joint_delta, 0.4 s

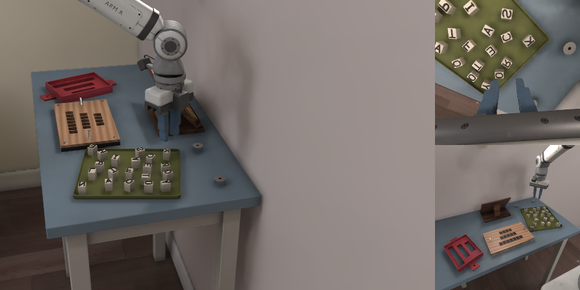R joints 12 34 90 0 56 -136, 629 -117 976, 0 1 -100, 83 55 0, 25. Torso joints 496. Base. Camera 368 -1226 1596, 28 82 -49, 95 -30 5

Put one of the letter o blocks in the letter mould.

R525543523496434521500
